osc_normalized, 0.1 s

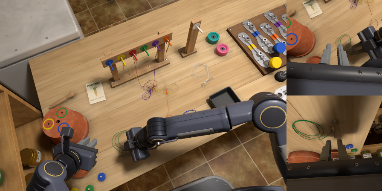R 439 279 47, 3 58 -81, -100 6 0, 15. L 479 363 205, 48 -32 -82, -56 -83 0, 15. Camera 276 212 879, 40 -9 -91, -33 -94 -6

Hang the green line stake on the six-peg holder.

[-0.002, 0.024, -0.019, 0.000, 0.000, 0.000, 0.73, 0.000, 0.000, 0.000, 0.000, 0.000, 0.000, 0.73]
